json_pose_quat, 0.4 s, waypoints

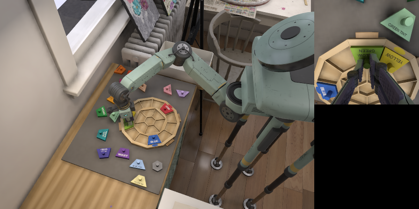R 722 69 61, -11 -4 -99, 33 -94 0, 12. Base. Camera 492 725 1172, 8 -57 -82, -99 -16 2
{"arm": {"position": [0.722, 0.069, 0.061], "rotation": [0.010, 0.984, 0.167, -0.060], "gripper": 0.012}, "base": [0.000, 0.000, 0.000]}

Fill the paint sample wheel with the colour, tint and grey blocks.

{"arm": {"position": [0.723, 0.069, 0.058], "rotation": [0.017, 0.983, 0.166, -0.080], "gripper": 0.038}}
